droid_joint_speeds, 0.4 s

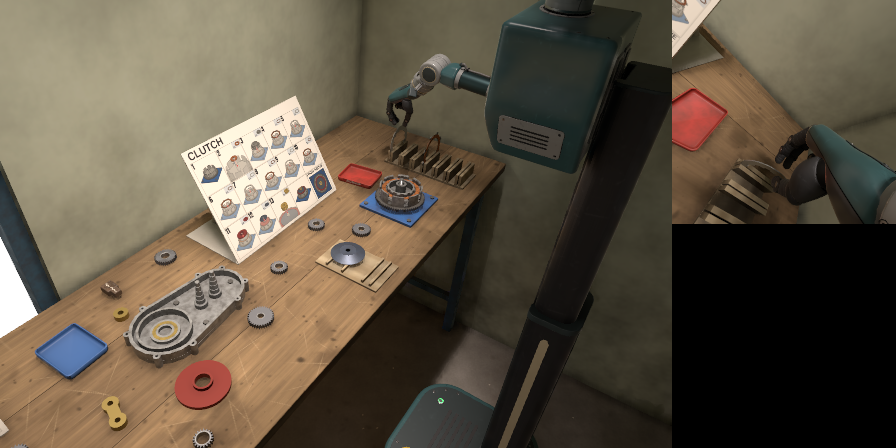R joints 10 43 -3 83 35 -56 -4, 548 -447 144, -1 -18 -98, 100 1 -1, 17, tips 15 31 125, 24 62 125, 6 63 126, -10 40 66, -21 39 60. Torso joints 899. Base. Camera -135 881 861, 45 -65 -61, -81 -58 2

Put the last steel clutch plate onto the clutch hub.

[0.08, -0.07, -0.07, -0.24, -0.04, 0.16, -0.09, 0.83, 0.000, 0.000, 0.000, 0.000, 0.000, 0.000, 0.000, 0.000, 0.000, 0.000, 0.000, 0.000, 0.000, 0.000, 0.000, 0.000, 0.000, 0.000, 0.000]
